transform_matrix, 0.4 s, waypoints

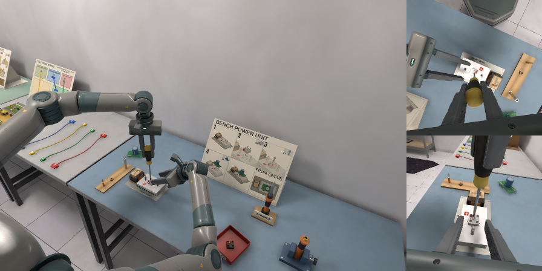R 695 -2 80, 7 79 -61, 100 -9 0, 48. L 697 40 208, 0 0 -100, -45 90 0, 29. Base. Camera -15 -508 938, 76 31 -58, 41 -91 5
right matrix: 0.056 0.996 0.068 0.695 0.605 -0.088 0.792 -0.002 0.795 -0.003 -0.607 0.080; gripper: 0.048
left matrix: -0.895 -0.445 -0.004 0.697 -0.445 0.895 -0.004 0.040 0.005 -0.001 -1.000 0.208; gripper: 0.029
base: 0.000 0.000 0.000

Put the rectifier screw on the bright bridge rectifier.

right matrix: 0.056 0.996 0.068 0.695 0.605 -0.088 0.791 -0.002 0.794 -0.003 -0.608 0.080
left matrix: -0.006 -1.000 -0.001 0.697 -1.000 0.006 -0.004 0.038 0.004 0.001 -1.000 0.209; gripper: 0.019
